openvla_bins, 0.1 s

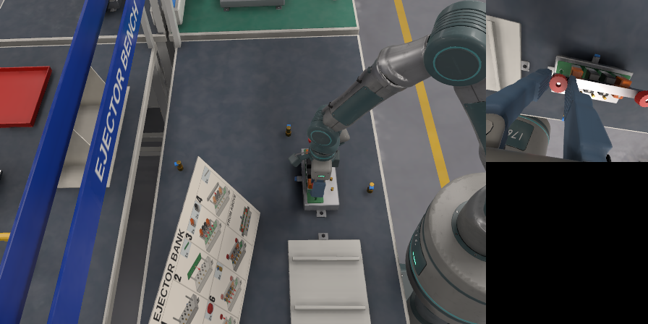R 205 54 1294, 4 55 83, 10 -83 55, 28. Base. Camera 1227, -6 -56 -83

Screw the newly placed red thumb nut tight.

128 128 128 128 129 129 119 128 128 128
